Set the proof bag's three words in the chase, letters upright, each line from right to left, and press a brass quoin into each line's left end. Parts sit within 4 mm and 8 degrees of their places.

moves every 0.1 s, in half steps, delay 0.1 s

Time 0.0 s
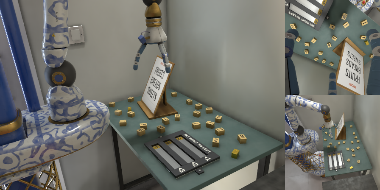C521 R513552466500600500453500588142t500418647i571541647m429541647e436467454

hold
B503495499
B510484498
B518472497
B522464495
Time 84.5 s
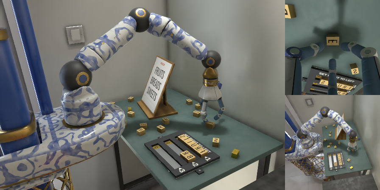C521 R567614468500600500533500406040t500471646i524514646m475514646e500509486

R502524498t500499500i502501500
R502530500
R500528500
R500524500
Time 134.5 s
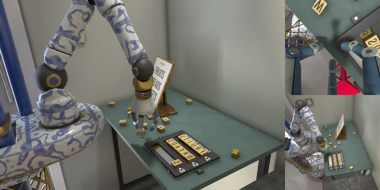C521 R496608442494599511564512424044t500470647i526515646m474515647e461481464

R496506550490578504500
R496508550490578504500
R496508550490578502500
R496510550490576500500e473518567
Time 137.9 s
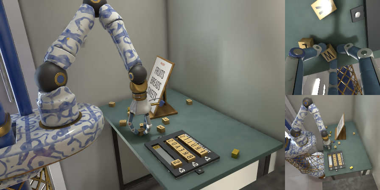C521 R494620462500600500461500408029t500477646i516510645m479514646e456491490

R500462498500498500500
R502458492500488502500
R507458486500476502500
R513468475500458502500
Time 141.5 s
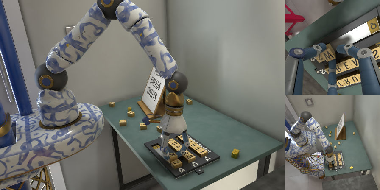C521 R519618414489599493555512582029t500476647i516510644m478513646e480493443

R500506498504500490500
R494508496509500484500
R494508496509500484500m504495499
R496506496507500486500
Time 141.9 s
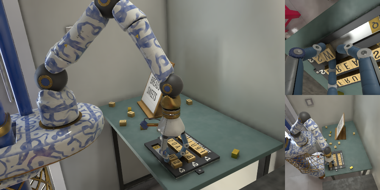C521 R519620413498600498556503583029t500476647i516510644m478512646e478491438

hold
R500500498
hold
hold
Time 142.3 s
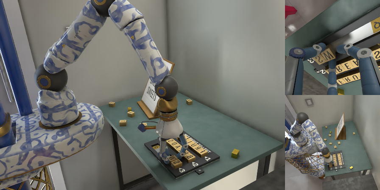C521 R519620413501600499556500583029t500476647i516510644m478512647e477491436

Rt500504498m504496498
Rt500501499m501499499
Rt500499500i501500500m499500500
Rt500498500i501501500m499500500
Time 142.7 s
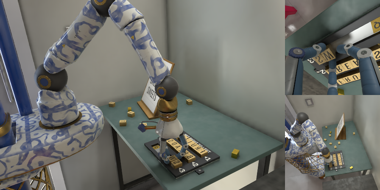C521 R519620413501600499556500583031t500475647i516509644m477513647e477491436

Rt500498500i502501500m498500500
Rt500498500i503502500m498501500
Rt500495500i506503501m496502500
Rt500496500i507504501m497502500
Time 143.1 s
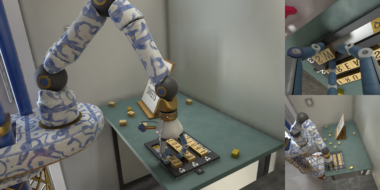C521 R519620413501600499556500583037t500472647i519511645m475514647e477491436

Rt500498500i506503502m499501500
hold
Ri502501501
R500494500
R498488500i501501500
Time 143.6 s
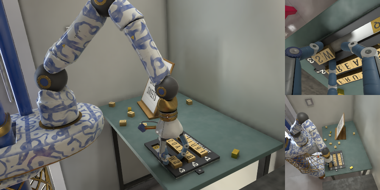C521 R519620413501600499556500583044t500470647i525514646m474515647e477490436

R498478506
R495470516500502500500
R488466535500506500500
R477466559502510500500
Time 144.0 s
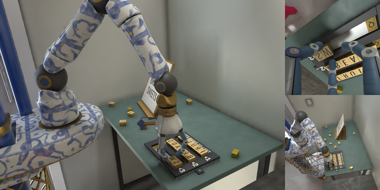C521 R518615415501600499557500582044t500470647i526515647m474515647e473486439

R468470587502514502500
R463476606500516502500
R461486616500516502500e461478568
R458494618502516502500e463484566
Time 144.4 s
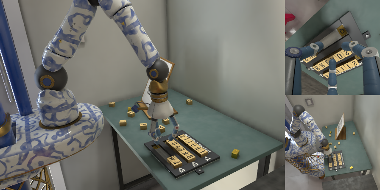C521 R511609435501600499565500576044t500470647i526515647m474515647e464480451

R456500620502518502500
R456504620502518500500
R459510616502518500500
R461514610502516502500
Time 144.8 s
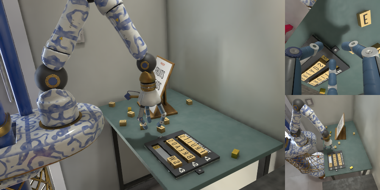C521 R502609460501600500575500567044t500470647i526515647m474515647e457478464

R468518593502514502500
R475518573502512502500
R484512545
R491508522500502500500
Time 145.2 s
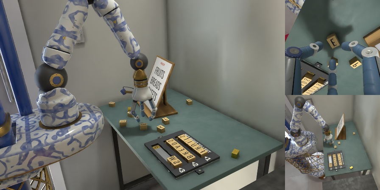C521 R495613478500600500581500559044t500470647i526515647m474515647e454480473

R498504506
hold
hold
hold
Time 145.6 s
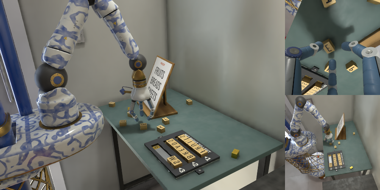C521 R495614480500600500581500559044t500470647i526515647m474515647e455481474

R500508500
R500520500
R500528500
R500530500
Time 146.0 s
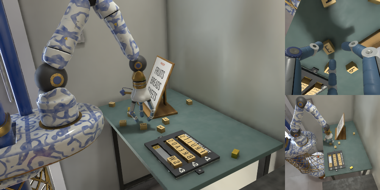C521 R495617480500600500581500559044t500470647i526515647m474515647e457483475

R500526500
R500520500
R500510500
hold
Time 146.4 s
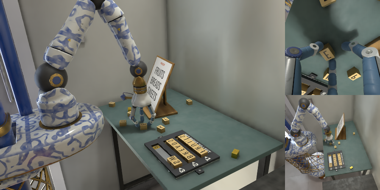C521 R495621480500600500581500559044t500470647i526515647m474515647e461485476

hold
hold
Rt500504500i498498500m503498500
Rt500506500i496497500m505497500
Rt500506500m505497500
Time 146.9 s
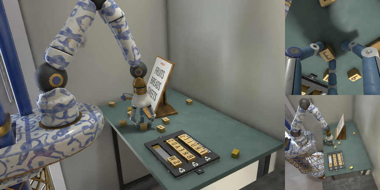C521 R495622480500600500581500559039t500473647i524514647m476514647e461485476

Rt500506500i496498500m505497500
Rt500501499i496498500m501500499
Rt500502499i499500500m503498499
Rt500505498i496498498m507495497
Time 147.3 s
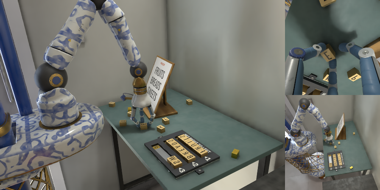C521 R495622480500600500581500559033t500475647i520512647m478514647e461485476

Rt500506498i496498498
R500498500
R500492500m505494497
R500482500m504493498
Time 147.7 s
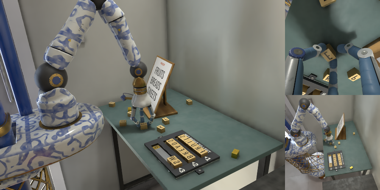C521 R495621480500600500581500559029t500476646i517510645m480514647e460485475

R500470498
R502460494
R505456482500498502500
R512456465500494502500
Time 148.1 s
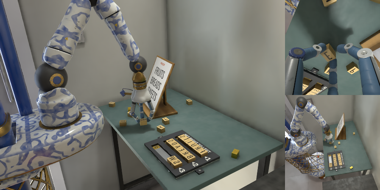C521 R495615479500600500581500559029t500476647i516510645m479514647e456482474

R523464439498488504500
R532474413498484506500
R541484394498482506500e528502461
R543490384498480506500
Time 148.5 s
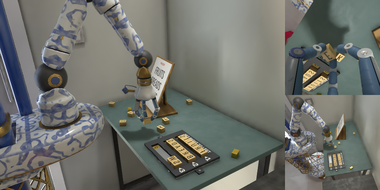C521 R501607461496600499574504567029t500476647i516510645m479514647e457478464

R544498380496478508500
R544502380496478508500
R542508382498480508500
R539514388498482506500m504492498
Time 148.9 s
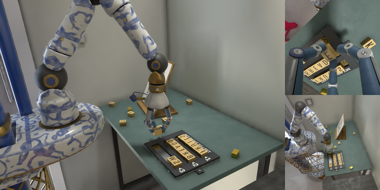C521 R510608436490599497562509578029t500476647i516510645m479514647e467483454

R534520406498484504500
R525520429498486504500
R516516457498492502500
R509510478498496500500
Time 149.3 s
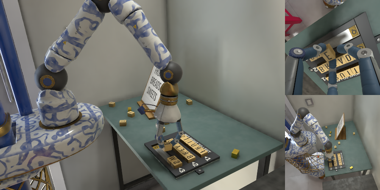C521 R516612420487599495554511584029t500476647i516510645m478513647e475489446

hold
hold
hold
R500500500
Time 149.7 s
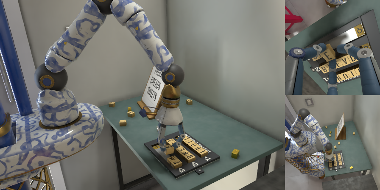C521 R516612419488599494553511584029t500476647i516510645m478513647e476489446

R500502500
R500514502498500498500
R498526502496502498500
R498526502
R500522500
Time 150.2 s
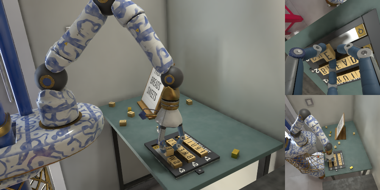C521 R516616419489599493554512583029t500476647i516510645m478513647e478491446

R502512500500500498500
R504506502500500496500
R500506500504500490500
R496508496509500484500
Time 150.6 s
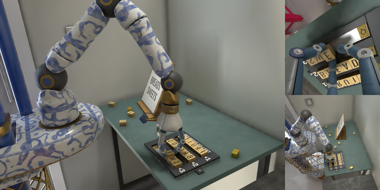C521 R517619419491599493554511583029t500476647i516510645m479513647e478491445

R494506494509500484500
R496504496507500486500
hold
R498500498
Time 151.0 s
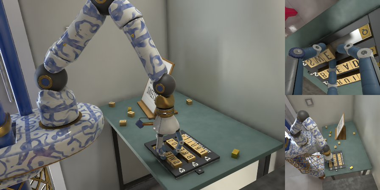C521 R516620418500600498555502584029t500476647i516510645m479512647e476489440

hold
R500500500
Rt500504499m504495498
Rt500501500m501498499
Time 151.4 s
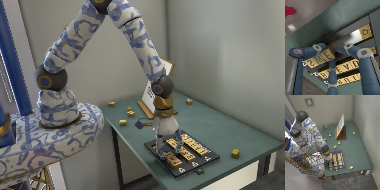C521 R516620418501600499555501584029t500476647i516510645m479513647e476489439

Rt500499500i501500500m499500500
Rt500499500i501501500m499501500
Rt500498500i502501500m498501500
Rt500498500i503502500m498501500
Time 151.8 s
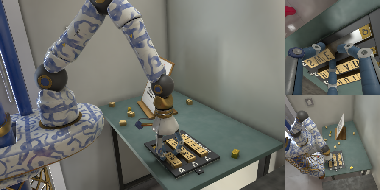C521 R516620418501600499555501584033t500474647i517510645m477514647e476489439

Rt500496500i506503501m496502500
Ri506504501
Ri506503501m498501499
Ri504502501
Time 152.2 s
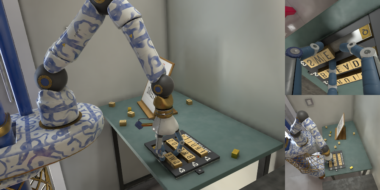C521 R516620418501600499555501584042t500470647i523514646m474515647e476489439

R500498500
R500494500
R500488500
R498478506500502500500
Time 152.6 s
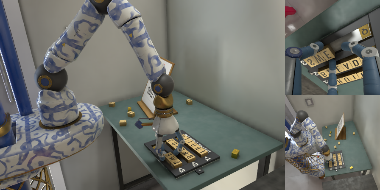C521 R516619418501600499555501584044t500470647i525515646m474515647e475489439

R493470516500506500500
R486466537500512500500
R477464561500520500500
R468468589502530500500e457472564
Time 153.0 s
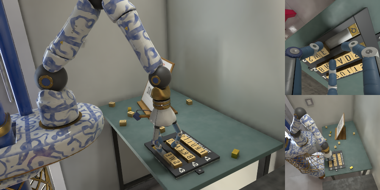C521 R513612426501600498562500578044t500470647i525515646m473515646e469483445

R461476608502538500500e455474572
R456484618502542502500
R456488620502542502500
R456492622502542500500
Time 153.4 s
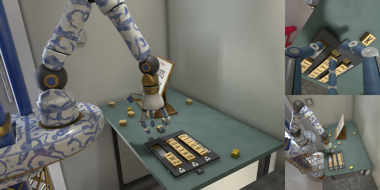C521 R504608450501600499582500557044t500470647i525515646m473515646e459478460

R454496624502542500500
R454500624502542502500
R454502624502542502500
R456506624502544500500
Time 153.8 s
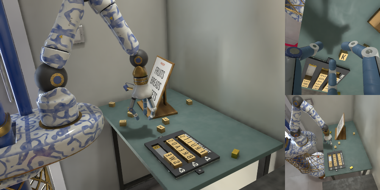C521 R495608476500600499596500529044t500470647i525515646m473515646e449477473

R454508622502542500500
R456512618502542500500e459520566
R459516614502540500500e461526566
R465520596502534500500e469526557
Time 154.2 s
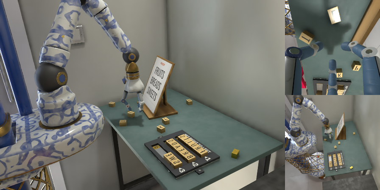C521 R485610501501600499600499499044t500470647i525515646m473515646e440481487

R473520573502526502500e480524543
R484514543502516502500e489516526
R493508522502508500500
R498504508
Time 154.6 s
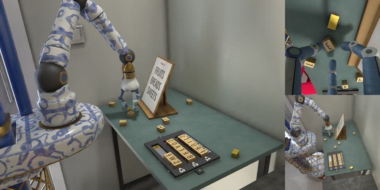C521 R481614512500600499599500485044t500470647i525515646m473515646e437485494

hold
R500500500
hold
R500500500
R500508500500498500500
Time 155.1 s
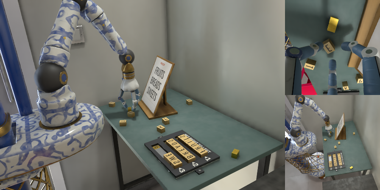C521 R481614513500600500599500485044t500470647i525515646m473515646e437485494

R500518500
R502526500500498500500
R502530500
R500526500
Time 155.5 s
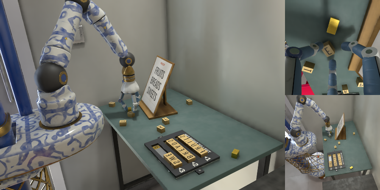C521 R481619513500600500599500486044t500470647i525515646m473515646e440488497

R498520498
R500510498
hold
R500500500
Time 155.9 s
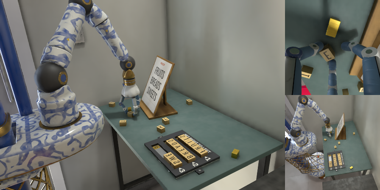C521 R481622513500600500599500486044t500470647i525515646m473515646e441490497

hold
Rt500504499i498499500m502499500
Rt500506499i496498500m507496500
Rm508495500
Rt500505500i496498500m504497500
Rt500499500i496498500m499500500
hold
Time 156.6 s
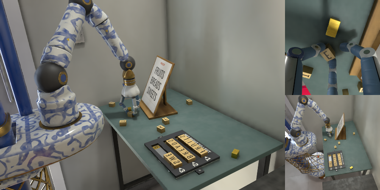C521 R481622513500600500599500486034t500474647i522513646m479513647e441490497

Rt500503499m505497498
Rt500506498i497498498m508495497
R500498500
R500492500
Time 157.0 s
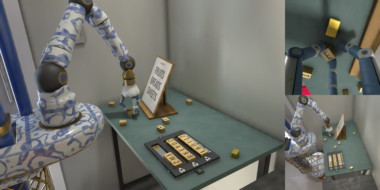C521 R481622513500600500599500486030t500475646i518510645m480513646e441490497

R500482500t500505499m504494498
R500470500
R502460496500498500500
R507456482500492502500
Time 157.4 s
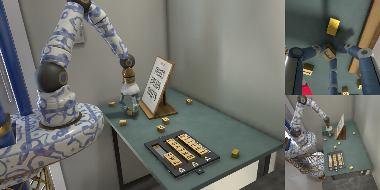C521 R481617513500600500599500487029t500475647i517510644m481514646e438486495

R514456465500486502500
R523464435500478502500
R532472409498468504500m503493498
R541480392498460506500
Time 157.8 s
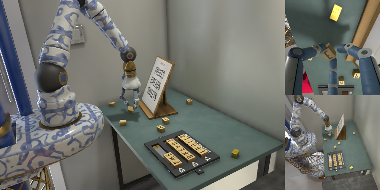C521 R485609502499600500600501500029t500475647i517510644m481514646e441480484

R546486382498456506500
R546492376498456506500e542492450
R546494376498456506500e544498454
R546498376500454506500e548502454
